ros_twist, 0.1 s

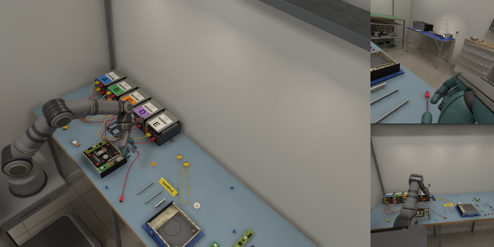R 447 -212 137, 14 -51 -85, -96 -29 2, 9, tips 15 24 91, 14 55 92, 5 36 63. Base. Camera -49 -870 1203, 55 43 -72, 69 -72 10

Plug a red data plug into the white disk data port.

twist: {linear: {x: -0.105, y: -0.045, z: -0.046}, angular: {x: 0.08, y: 0.00, z: -1.11}}
gripper: {position: 0.008}
thumb: {thumb_x: 0.000, thumb_y: 0.000, thumb_z: 0.000}
index: {index_x: 0.000, index_y: 0.000, index_z: 0.000}
middle: {middle_x: 0.000, middle_y: 0.000, middle_z: 0.000}
cmd_vel: {linear: {x: 0.000, y: 0.000}, angular: {z: 0.00}}
